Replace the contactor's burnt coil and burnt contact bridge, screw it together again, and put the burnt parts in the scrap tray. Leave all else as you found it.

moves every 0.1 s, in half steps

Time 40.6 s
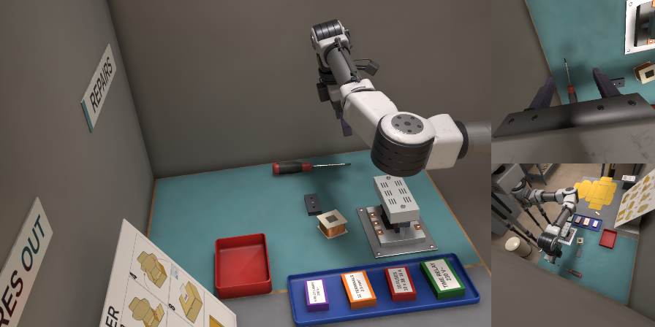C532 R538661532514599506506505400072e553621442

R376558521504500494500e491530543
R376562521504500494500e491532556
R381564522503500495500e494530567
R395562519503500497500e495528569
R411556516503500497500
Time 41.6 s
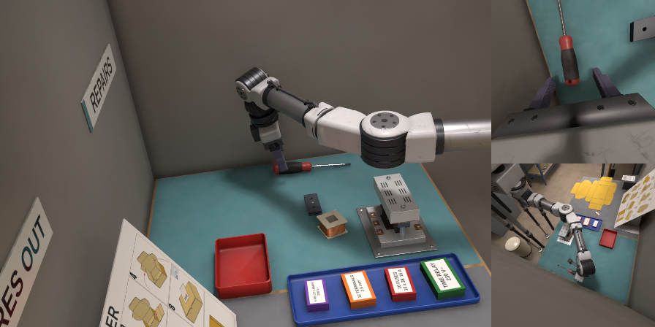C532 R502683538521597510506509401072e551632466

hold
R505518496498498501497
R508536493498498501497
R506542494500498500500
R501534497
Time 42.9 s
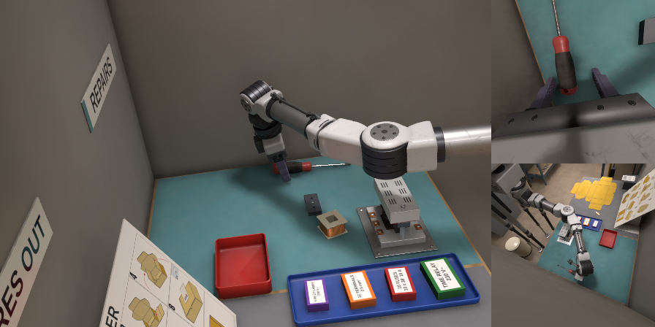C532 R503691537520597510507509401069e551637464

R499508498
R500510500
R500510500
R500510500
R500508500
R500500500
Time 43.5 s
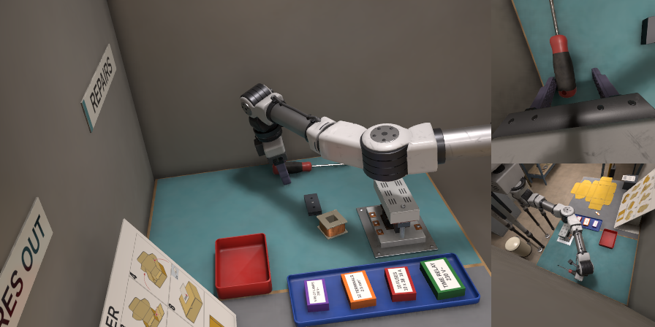C532 R503693537520598510507509401069e551638464

hold
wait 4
R500500500500500500495
hold
R500500500500500500495
R500502500
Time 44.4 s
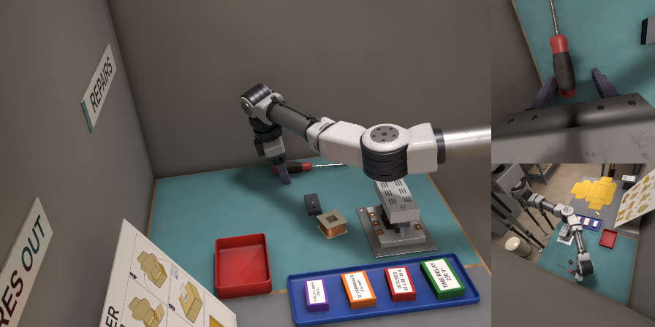C532 R503693537520597510507509401068e551638464

hold
R500502500500500500495
hold
R500500500500500500495
hold
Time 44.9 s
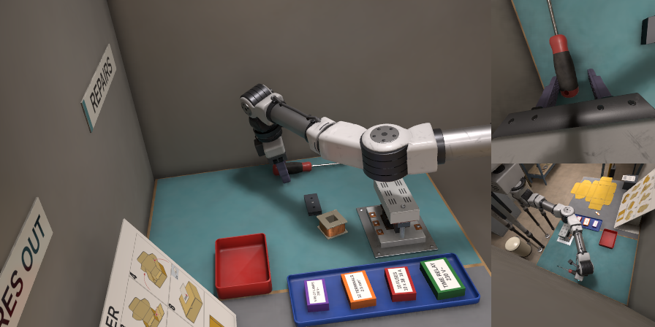C532 R503693537520597510507509401054e551638464

R500500500500500500495
hold
R500500500500500500495
hold
R500500500500500500495
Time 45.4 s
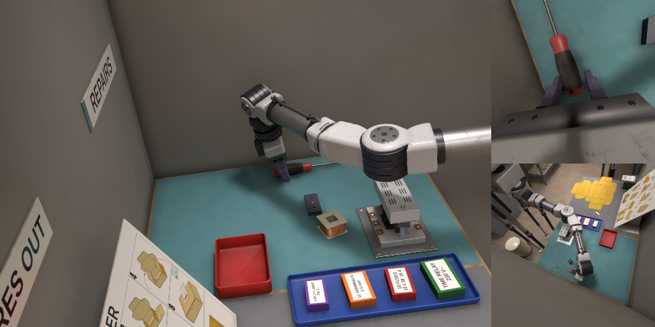C532 R503693537520597510507509401044e551638464

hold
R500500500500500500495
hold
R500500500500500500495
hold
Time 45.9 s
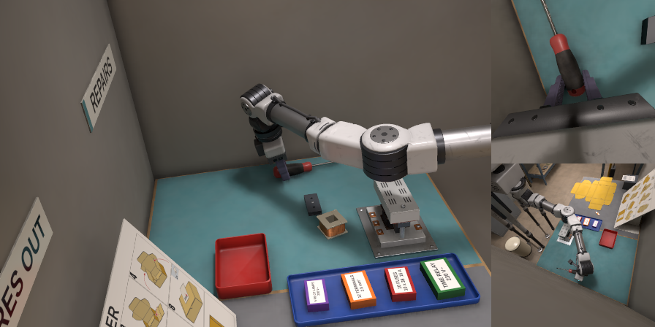C532 R503693537520597510507509401035e551638464

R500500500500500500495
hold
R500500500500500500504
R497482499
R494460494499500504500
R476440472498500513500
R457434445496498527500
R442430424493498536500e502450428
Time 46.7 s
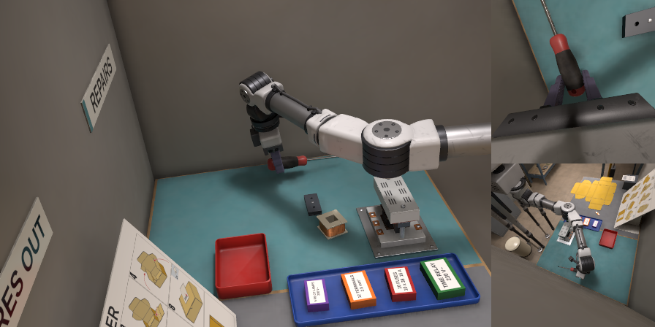C532 R499685533514599509507508401035e550633458

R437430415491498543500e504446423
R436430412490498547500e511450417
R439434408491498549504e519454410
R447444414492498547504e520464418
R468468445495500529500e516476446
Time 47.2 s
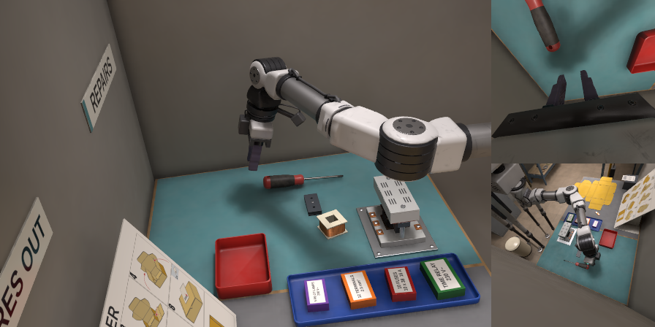C532 R483666509470595500506502400023e554621437

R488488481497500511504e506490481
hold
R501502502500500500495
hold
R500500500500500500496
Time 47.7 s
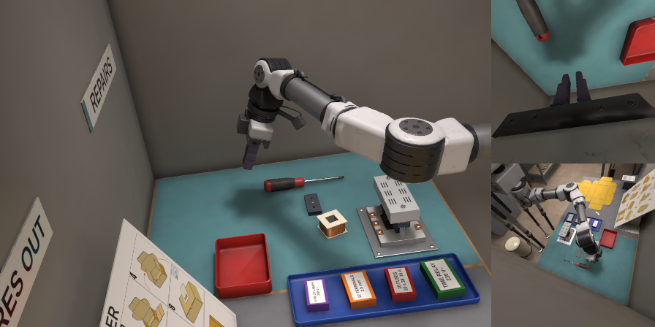C532 R481665507465594500506502400012e554619434

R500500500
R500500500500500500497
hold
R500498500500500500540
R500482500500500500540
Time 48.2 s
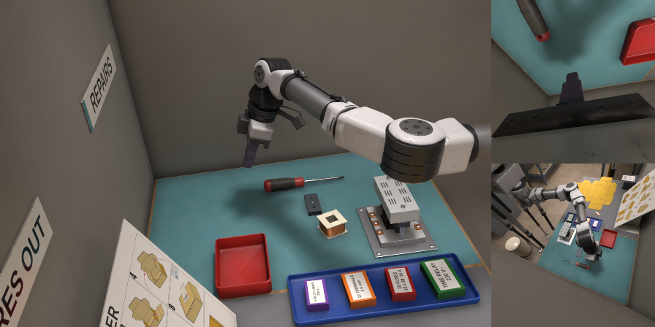C532 R481665507465594500506502400000e554619434

R501460502499500498540
R516450516501498483540
R533456538502496461540
R553484559504496440540
R563516570504496429532
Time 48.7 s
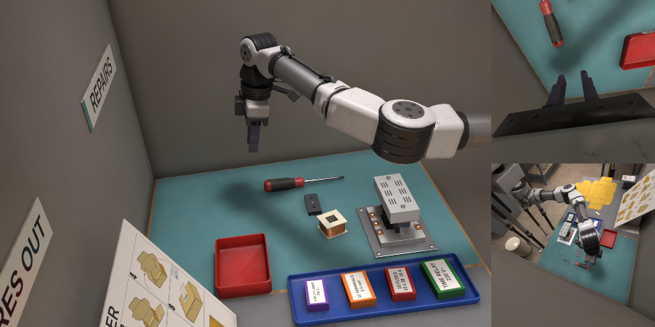C532 R487655513488599500509501400036e552616447

R552562557502496441500e490534600
R532596534501496464500e494548552
R514606512501498483500e496558514
R506596506501500491500e499550503
R503572503501500496500e497540503
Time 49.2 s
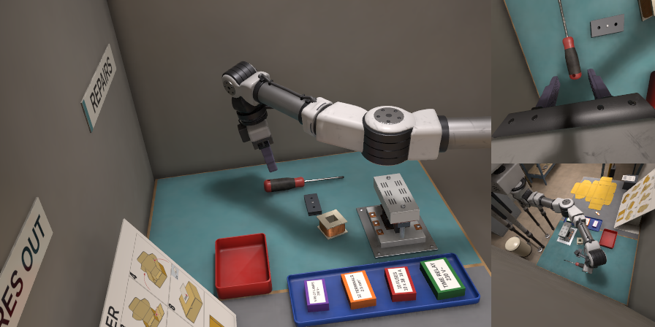C532 R495676522520598502511500401054e550628460

R501552504e500528500
R501528502e499512498
Re501502497
hold
hold
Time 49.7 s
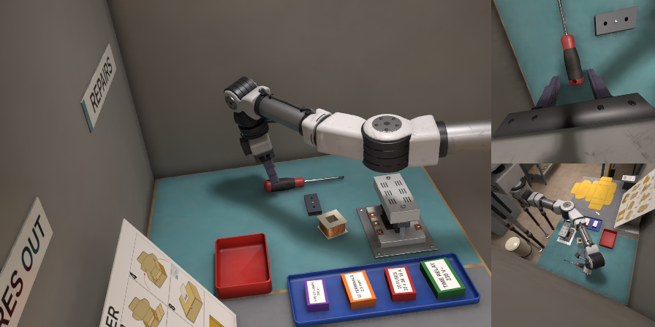C532 R495683522521598502511500401054e550631461

R506520498500500500495
R510538497
R510544497500502500495
R504534499
R500520500500500500497
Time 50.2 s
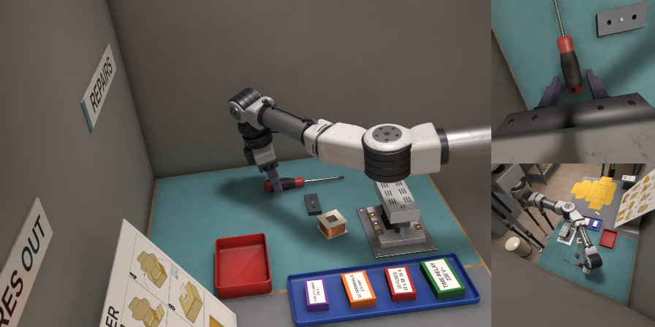C532 R497691522521598502510500401049e550635458

hold
hold
hold
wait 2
R500502500
R500508500
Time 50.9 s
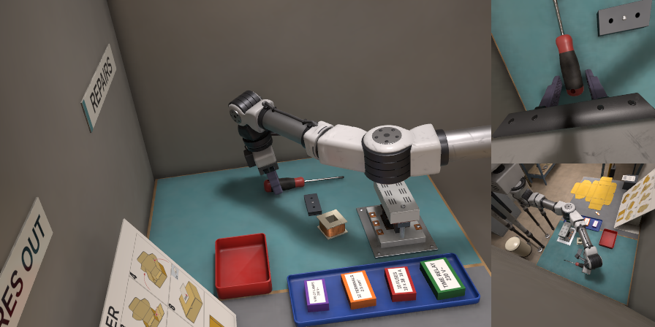C532 R497692522521598502511500401046e550636459

R500512500
R500512500
R500508500
hold
hold
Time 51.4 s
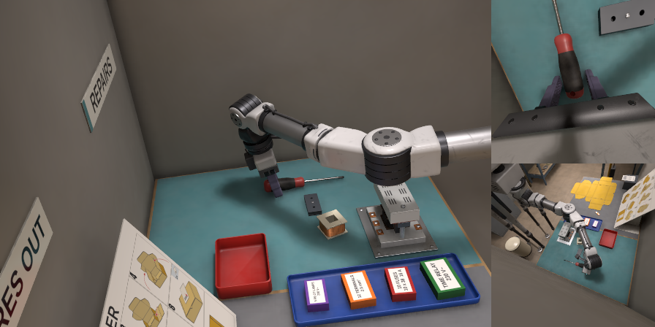C532 R497694522521598502511500401046e551637459

R500502500500500500494
R500500500
hold
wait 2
R500500500500500500495
hold
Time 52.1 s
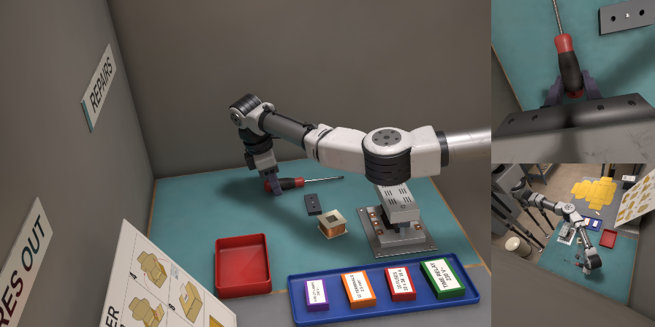C532 R497694521521598502511500401035e551637459

R500500500500500500495
hold
R500500500500500500495
hold
R500500500500500500495
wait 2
R497476499501500502504
R492450494500500506500
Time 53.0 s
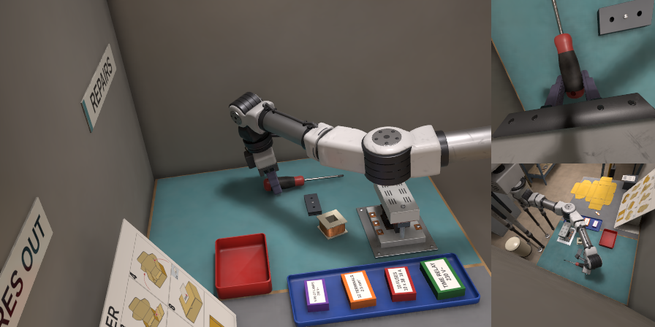C532 R496691521519598502511500401033e551637458

R471428476499502521500e498454467
R450420457495504537500e502446447
R437412441495504550500e510440421
R437412434496502558500e513444412
R445422434496502558500e522450407
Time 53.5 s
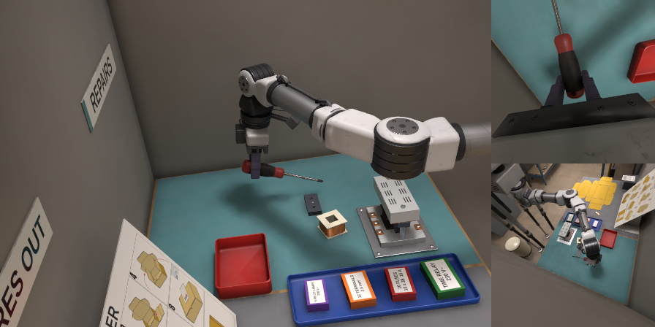C532 R483670509480598499508500400033e552623443

R456436441496504554500
R468456452495504544500
R480472464498502532500
R492488482499500517500
R496496493500500506500
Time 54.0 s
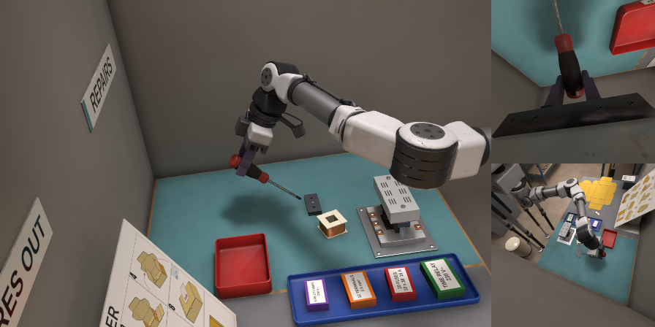C532 R477662499453588497506500400033e557618427

hold
R500500500
R502500499500500500507
R510506497499500503500
R520512496499500504500
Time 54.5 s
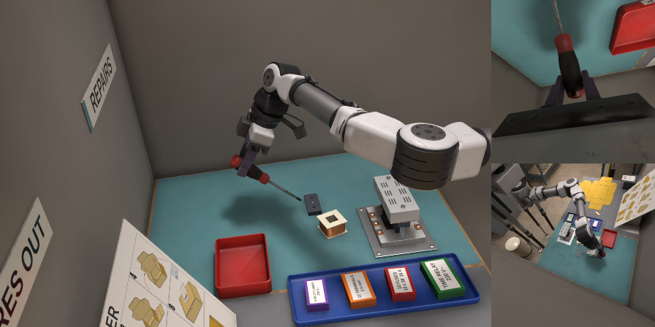C532 R478663499451587497506500400033e557618427

R528506497500500500500
R535496497500500494500
R540480502501500485500e504484494
R545472502501500479500e504478499
R547466504502500474500e502476506
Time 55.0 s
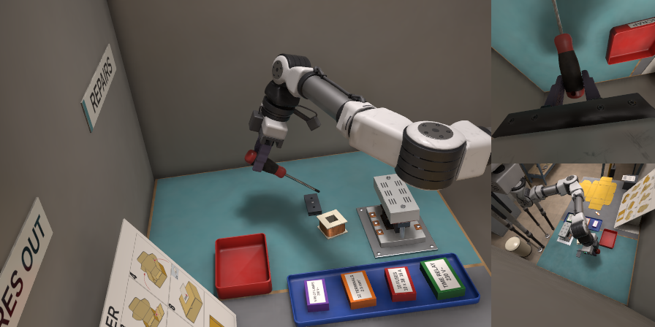C532 R488659499460592498506500400033e559616424

R549470503502500474500
R554472504502500474500
R556476503500500475500
R558480502500500475500
R558482504502500474500
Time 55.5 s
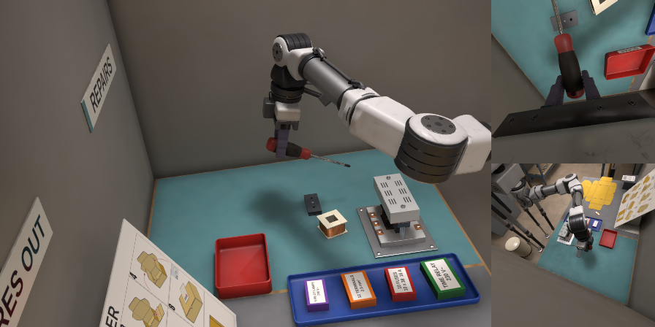C532 R502653500482598499506500400033e559613425

R558488504502500474500e501492502
R556492503500500475500
R547494502500500479500e502492499
R537498503501500485500e503492497
R519500500501500491500e503492497
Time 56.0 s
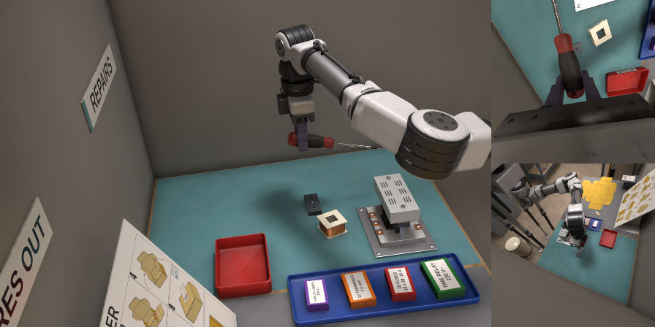C532 R514651500499600500506500400033e559611425

R506500500
hold
hold
R500500500500500500490
hold
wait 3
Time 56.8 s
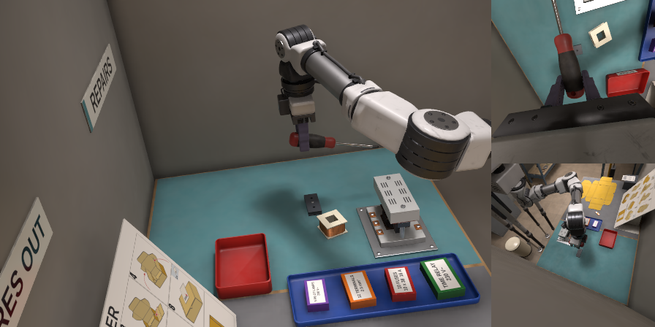C532 R514651500500600500506500400033e559611424

hold
hold
R472488498499500509500
R441480498498500520500
R406486495498500534500e499486511
R384502493498500545500e499492509
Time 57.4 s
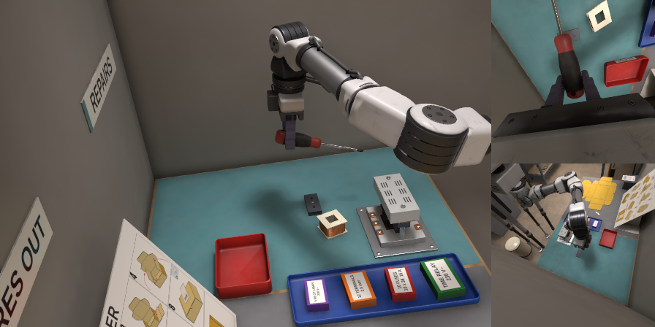C532 R506649500491600499506500400033e559609426

R376524494497500549500e497504505
R385542495498500547500
R410558495497500537500
R442564496498500526500
R472558498
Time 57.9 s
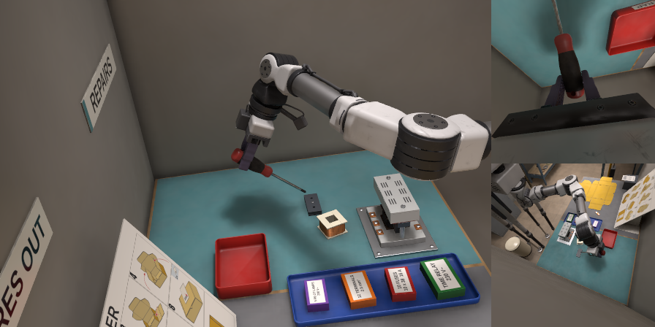C532 R478660499455589497506499400033e557615427

R492544501
R500524500e499508498
Re501498497
hold
hold
